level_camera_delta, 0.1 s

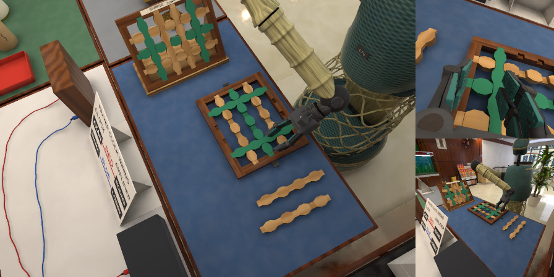R 169 957 406, -74 58 -34, -42 0 91, 50. Camera 1036, -7 91 40, 100 7 0

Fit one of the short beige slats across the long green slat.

R521487442500500498500
